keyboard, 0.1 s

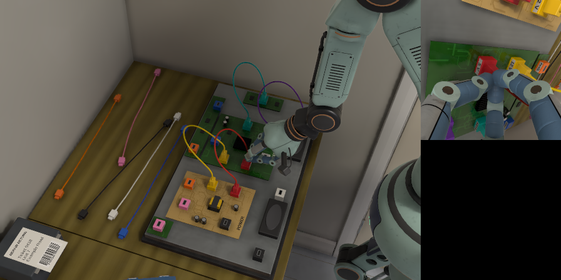R 113 1008 802, -55 83 14, -70 -54 47, 0, tips 0 -4 147, 8 5 149, -2 8 148. Base. Camera 1907, 0 76 65, 100 0 0

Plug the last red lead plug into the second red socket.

> r2 z12
